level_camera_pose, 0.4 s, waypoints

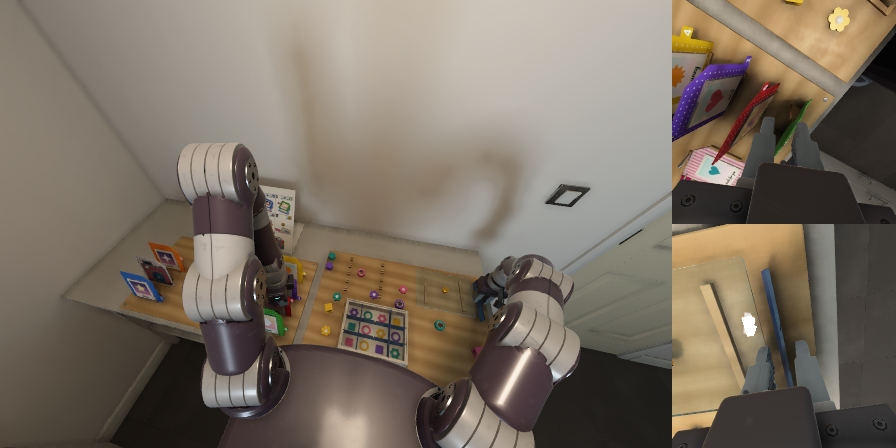R 555 844 371, 0 100 0, 98 0 -21, 24. L -167 692 307, 0 100 1, 15 1 -99, 20. Base. Camera 1712, 0 74 67, 100 0 0
R639711343500600500598500479024 L458673327500600501515501401020 B500500500

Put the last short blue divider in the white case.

R639711343500600500598500479000 B500500501
